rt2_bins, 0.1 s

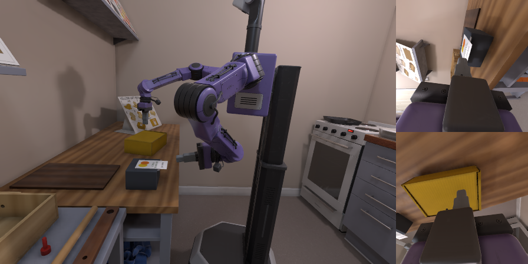R 621 -101 141, 0 0 -100, 2 -100 0, 0. L 286 300 102, 95 28 -16, -15 -5 -99, 0. Base. Camera 109 967 377, 16 -96 -23, -98 -18 7

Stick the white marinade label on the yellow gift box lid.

0 128 128 128 128 128 128 255 133 130 120 130 123 128 174 128 128 128
